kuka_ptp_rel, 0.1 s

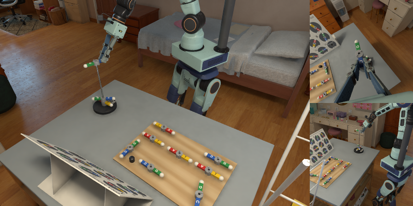R joints 63 19 66 119 141 -23 25, 569 -32 1135, 55 2 -83, 6 -100 1, 15. Torso joints 434. Base. Camera 892 942 1641, -42 -66 -63, -84 55 -2

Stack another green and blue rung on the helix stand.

PTP_REL {A1 -1.02, A2 0.13, A3 -1.15, A4 0.28, A5 -0.77, A6 0.60, A7 0.75}
GRIP(0.0)
